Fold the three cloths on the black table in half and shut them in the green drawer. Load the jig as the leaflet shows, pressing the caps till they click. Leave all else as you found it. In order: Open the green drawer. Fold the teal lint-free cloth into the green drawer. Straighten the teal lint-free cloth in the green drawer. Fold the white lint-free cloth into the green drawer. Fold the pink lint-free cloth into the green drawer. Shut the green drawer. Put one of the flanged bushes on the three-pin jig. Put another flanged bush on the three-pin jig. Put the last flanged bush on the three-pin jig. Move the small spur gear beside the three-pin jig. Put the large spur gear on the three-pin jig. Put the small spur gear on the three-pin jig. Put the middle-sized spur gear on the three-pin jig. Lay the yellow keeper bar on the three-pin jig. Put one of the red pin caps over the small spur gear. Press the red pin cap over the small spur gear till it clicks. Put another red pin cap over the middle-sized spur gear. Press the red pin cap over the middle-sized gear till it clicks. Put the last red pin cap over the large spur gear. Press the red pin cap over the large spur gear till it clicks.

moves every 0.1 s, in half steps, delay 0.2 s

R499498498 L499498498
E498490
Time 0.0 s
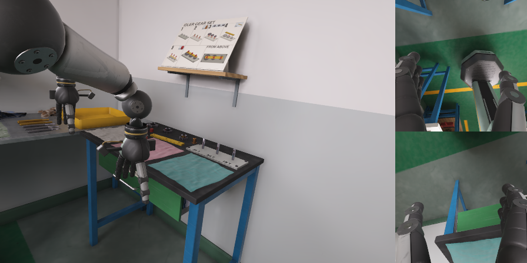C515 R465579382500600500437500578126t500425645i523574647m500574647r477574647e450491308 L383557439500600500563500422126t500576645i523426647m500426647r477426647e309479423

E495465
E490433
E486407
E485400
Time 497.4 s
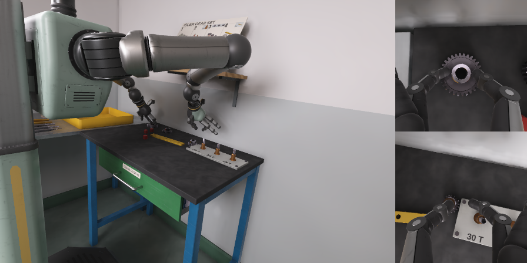C515 R511564512525580554592498461023t500479645i523602629m500520647r477603629e526477411 L430582595542580543571501429037t500528645i523398629m500474647r477397629e336488545

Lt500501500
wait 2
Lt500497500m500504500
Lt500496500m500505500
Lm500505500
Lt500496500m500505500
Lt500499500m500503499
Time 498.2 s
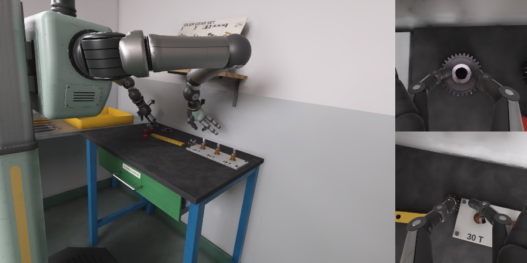C515 R511564512525580554592498461023t500479645i523602629m500520647r477603629e526477411 L430582595542580543571501429034t500527645i523398629m500476647r477397629e336488545

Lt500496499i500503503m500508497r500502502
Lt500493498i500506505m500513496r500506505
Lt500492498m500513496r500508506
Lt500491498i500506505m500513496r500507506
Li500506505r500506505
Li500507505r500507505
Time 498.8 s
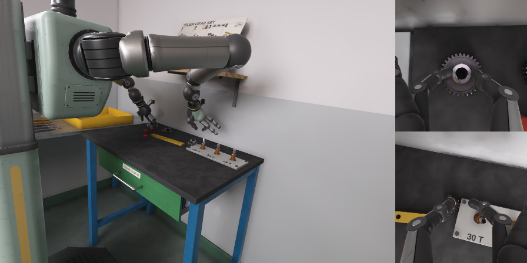C515 R511564512525580554592498461023t500479645i523602629m500520647r477603629e526477411 L430582595542580543571501429029t500525645i523402633m500479646r477402633e336488545

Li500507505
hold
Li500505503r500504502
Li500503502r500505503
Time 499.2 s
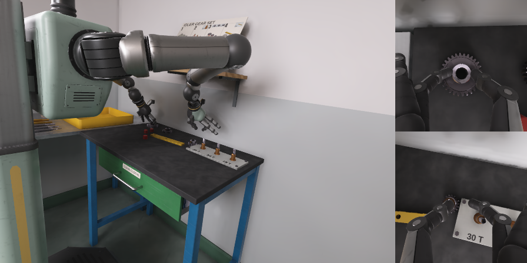C515 R511564512525580554592498461023t500479645i523602629m500520647r477603629e526477411 L430582595542580543571501429029t500525645i523409639m500479646r477410639e336488545

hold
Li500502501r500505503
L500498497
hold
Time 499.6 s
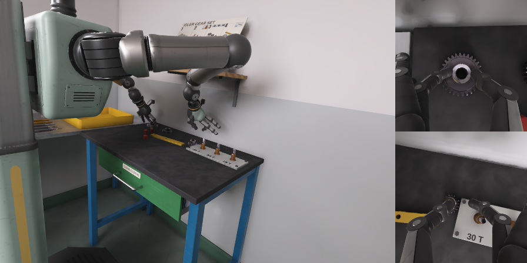C515 R511564512525580554592498461023t500479645i523602629m500520647r477603629e526477411 L430582595542580543571501429029t500525645i523413641m500479646r477415642e336488545

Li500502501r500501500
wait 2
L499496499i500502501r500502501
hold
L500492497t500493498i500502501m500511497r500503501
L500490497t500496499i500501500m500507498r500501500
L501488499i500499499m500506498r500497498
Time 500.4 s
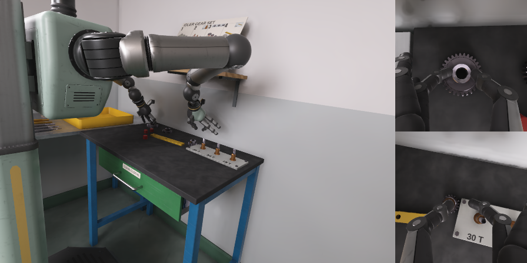C515 R511564512525580554592498461023t500479645i523602629m500520647r477603629e526477411 L430582595542580543571501429029t500525645i523417643m500478646r477420644e336488545

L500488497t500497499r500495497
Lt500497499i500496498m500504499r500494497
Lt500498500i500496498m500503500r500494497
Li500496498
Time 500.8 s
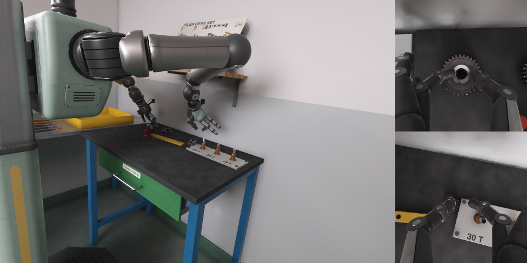C515 R511563512525580554592498461023t500479645i523602629m500520647r477603629e526477411 L430580595542580543571501429023t500523644i523417643m500482645r477419643e336487545

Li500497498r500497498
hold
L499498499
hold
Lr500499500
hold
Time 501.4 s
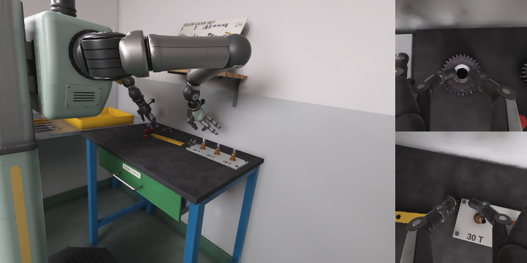C515 R511564512525580554592498461023t500479645i523602629m500520647r477603629e526477411 L430580595542580543571501429020t500521644i523412640m500484646r477413640e335487545

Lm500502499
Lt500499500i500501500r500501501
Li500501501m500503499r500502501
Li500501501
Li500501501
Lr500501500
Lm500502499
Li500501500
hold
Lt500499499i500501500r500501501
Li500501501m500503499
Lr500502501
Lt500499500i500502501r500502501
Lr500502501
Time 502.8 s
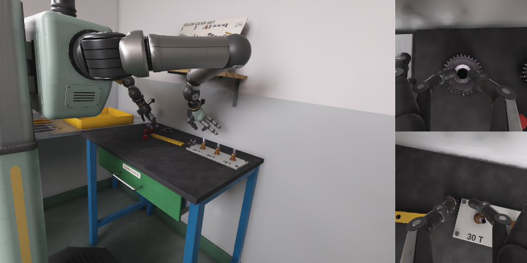C515 R511564512525580554592498461023t500479645i523602629m500520647r477603629e526477411 L430580595542580543571501429018t500520643i523415641m500485645r477415642e335487545

Li500502501
Rt500498500m500502500 L500496497499498499500
R499496493t500495500m500505500 L501484499497496497500t500503500i500495498m500497500r500496498
R498492486t500491500m500509500 L503468497497492494500t500510501i500487492m500488501r500487492
R495488477500502500500t500489500m500511500 L503450497495486491500t500514501i500483488m500482502r500484489
R493486471500504500500t500490500m500509500 L503438497492482488500t500513501i500485489r500485489
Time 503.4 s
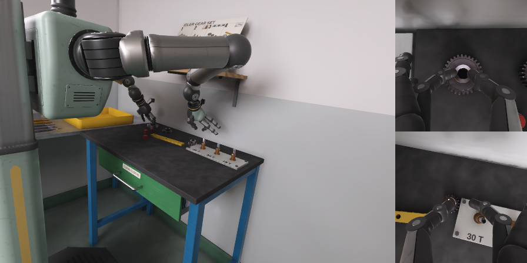C515 R511563512525580554592498461026t500477645i523602629m500521647r477603629e526477411 L430579595542580543572500430017t500520644i523416642m500486645r477417642e335487545

R494484467500504500500 L500444497489478485500m500490501
R496484463500504500500 L499456499488476484500r500495496
R497486464500504500500 L500468497488476484500m500498500
R500488462497504500500 L500472497487476482500
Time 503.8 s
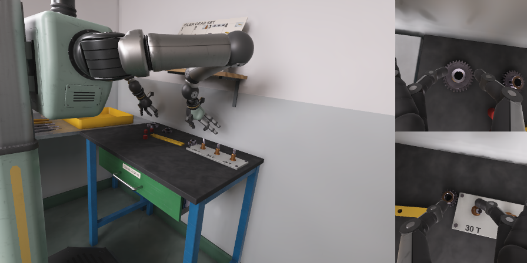C515 R510561506526580554591498459047t500467645i523602629m500532647r477603629e527476407 L431568595543579544580489441046t500533645i523399630m500469647r477400631e332484544

R503490465 L497474497487476482500
R506492465499504501500 L496476496488476484500
R507494464499504501500 L496478496488476484500
R509494462499504501500 L496480496488476484500
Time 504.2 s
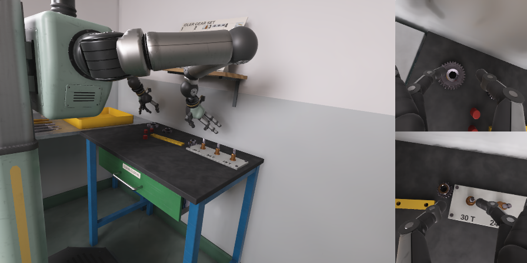C515 R510558498527581552590497457050t500465645i523602629m500533647r477603629e528474401 L431562595546577544587473458050t500534645i523398629m500467647r477398630e329484543

R509496462497504503500 L497482497488476484500
R510496464497504503500 L496484496487476482500
R512496462499506501500 L496486496487476482500
R512496462499506501500 L494486497488476484500
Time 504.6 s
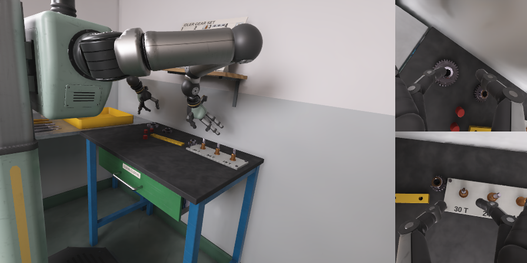C515 R512557491528582550589498454050t500465645i523602629m500533647r477603629e529474394 L430557594547576546588459478050t500534645i523398629m500467647r477398630e326484542

R513496461497504503500 L494488497488476484500e494494497
R513496461497504503500e500498462 L496488496487476482500e494496500
R514496462499504501500e500498462 L496488496487476482500
R514496462499504501500 L493488495488476484500
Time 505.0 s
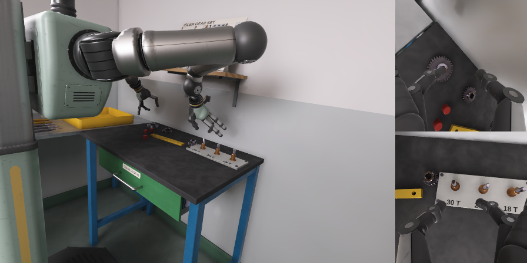C515 R515557483528583548587499451050t500465645i523602629m500533647r477603629e530475387 L429555594548574547584446499050t500534645i523398629m500467647r477398630e324485541

R516496464499504501500 L494490497488476484500
R519496464499504501500 L496490496487476482500
R519498464497504503500 L496492496487478482500
R517498465497504503500 L494492497487478482500
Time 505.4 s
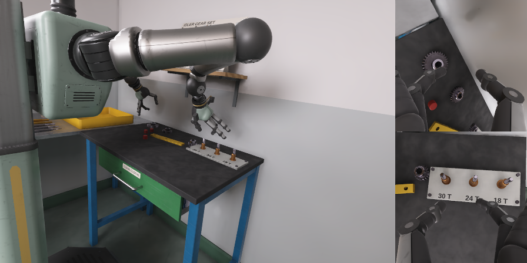C515 R518556476528584546586500448050t500465645i523602629m500533647r477603629e530475378 L428553593549573549576438517050t500534645i523398629m500467647r477398630e321485540

R517498465499504501500 L494490497485478484500
R519498464499504501500 L494490497484478482500
R520498468499506501500 L494492497485478481500
R520498468499506501500 L494492497487478482500
